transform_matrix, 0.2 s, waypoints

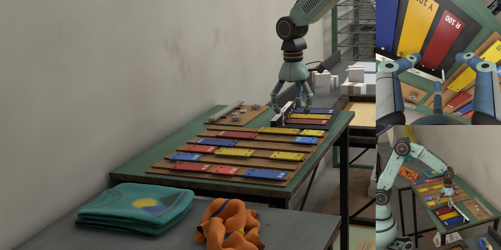R 400 -144 59, -1 0 -100, -6 100 0, 82, tips 0 -47 147, 40 23 146, -47 25 147. Base. Camera -177 1688 559, 45 -85 -27, -89 -45 -7
matrix: -0.998 -0.060 -0.009 0.400 -0.060 0.998 -0.001 -0.144 0.009 -0.001 -1.000 0.059; gripper: 0.082; thumb: 0.000 -0.047 0.147; index: 0.040 0.023 0.146; middle: -0.047 0.025 0.147
base: 0.000 0.000 0.000

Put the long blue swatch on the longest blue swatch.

matrix: -0.991 0.132 -0.018 0.409 0.132 0.991 -0.002 -0.129 0.017 -0.004 -1.000 0.080; gripper: 0.079; index: 0.041 0.023 0.146; middle: -0.041 0.024 0.147
